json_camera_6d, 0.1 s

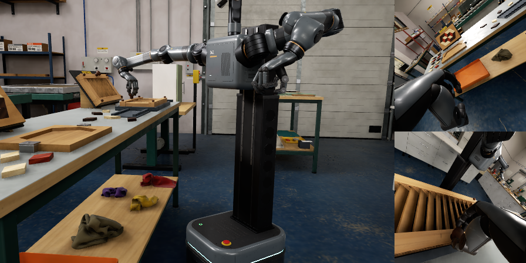R -409 -241 2075, -1 99 14, 74 10 -66, 26, tips 17 24 124, 25 67 125, 6 66 125, -13 40 67. L 227 -113 1033, -2 99 16, 99 0 11, 12, tips 18 -27 107, 26 -66 109, 6 -44 75, -13 -40 67. Base. Camera 1051, 2 -99 -17
{"right": {"position": [-0.409, -0.241, 2.075], "rotation": [0.671, -0.096, 0.735, 0.741, 0.104, -0.663], "gripper": 0.026, "thumb": [0.017, 0.024, 0.124], "index": [0.025, 0.067, 0.125], "middle": [0.006, 0.066, 0.125], "ring": [-0.013, 0.040, 0.067]}, "left": {"position": [0.227, -0.113, 1.033], "rotation": [-0.109, -0.165, 0.980, 0.994, 0.004, 0.111], "gripper": 0.012, "thumb": [0.018, -0.027, 0.107], "index": [0.026, -0.066, 0.109], "middle": [0.006, -0.044, 0.075], "ring": [-0.013, -0.040, 0.067]}, "base": [0.000, 0.000, 0.000]}

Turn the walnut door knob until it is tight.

{"right": {"position": [-0.410, -0.241, 2.075], "rotation": [0.806, -0.069, 0.589, 0.592, 0.124, -0.796], "gripper": 0.023, "thumb": [0.017, 0.024, 0.123], "index": [0.025, 0.062, 0.125], "middle": [0.006, 0.065, 0.124], "ring": [-0.013, 0.040, 0.067]}, "left": {"position": [0.227, -0.113, 1.033], "rotation": [-0.109, -0.165, 0.980, 0.994, 0.004, 0.111], "gripper": 0.012, "thumb": [0.018, -0.027, 0.107], "index": [0.026, -0.066, 0.109], "middle": [0.006, -0.043, 0.074], "ring": [-0.013, -0.040, 0.067]}, "base": [0.000, 0.000, 0.000]}
